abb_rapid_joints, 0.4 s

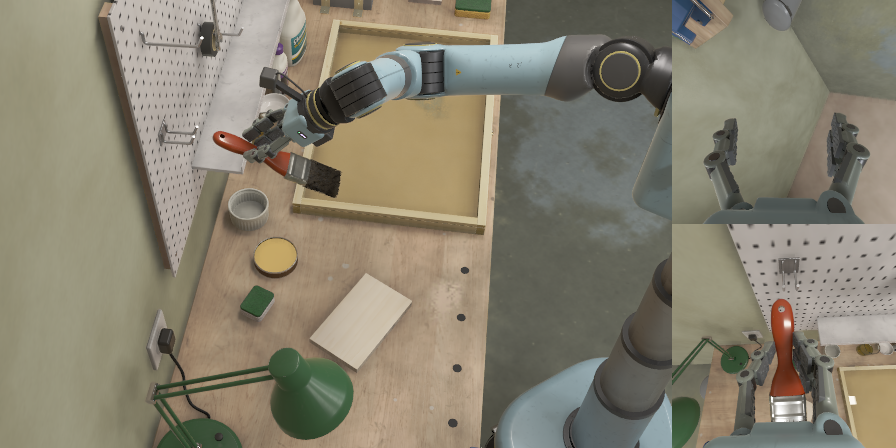R joints 35 69 99 26 -107 -125, 435 -702 552, 27 -68 -68, -93 -37 0, 24. L joints 10 20 95 54 -53 -12, 590 256 235, 74 -46 -50, 30 88 -37, 104. Torso joints 683. Camera 1230 -79 1684, -52 -30 -80, -51 86 0
T_ROB_R: MoveAbsJ [34.6,69.2,98.6,26.4,-107.2,-125.0], vmax, fine, tool0;
T_ROB_R: g_MoveTo 23.9;
T_ROB_L: MoveAbsJ [10.4,20.4,95.1,53.8,-53.5,-11.8], vmax, fine, tool0;
T_ROB_L: g_MoveTo 104.0;
Set_torso [682.7];

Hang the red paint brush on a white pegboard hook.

T_ROB_R: MoveAbsJ [38.1,67.2,95.0,24.2,-107.0,-129.1], vmax, fine, tool0;
T_ROB_R: g_MoveTo 0.1;
T_ROB_L: MoveAbsJ [10.4,20.4,95.0,53.8,-53.5,-11.9], vmax, fine, tool0;
